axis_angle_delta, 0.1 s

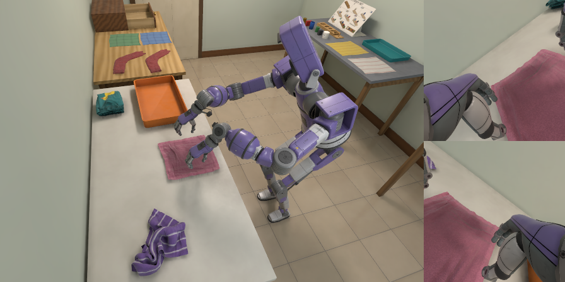R 675 -125 85, 1 0 -100, 100 3 1, 51, tips 15 13 125, 21 79 125, 4 79 125, -13 81 121. L 666 92 85, 1 0 -100, -100 -3 -1, 49, tips 15 -15 124, 21 -79 125, 4 -80 125, -12 -82 122. Base. Camera 867 860 1034, -23 -66 -71, -96 28 5

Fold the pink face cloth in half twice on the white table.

right position: 0.8 0.0 -0.7; rotation: -0.26 0.70 0.67 0.6; gripper: 5.0; thumb: 0.0 0.1 0.0; index: 0.0 -0.1 0.0; middle: 0.0 -0.1 0.0; ring: 0.0 -0.2 0.0
left position: 0.6 -0.2 -0.7; rotation: -0.26 0.73 0.63 0.5; gripper: 4.4; thumb: 0.0 -0.2 0.0; index: 0.0 0.3 0.0; middle: 0.0 0.2 0.0; ring: 0.0 0.3 0.0
base: 0.0 0.0 0.0
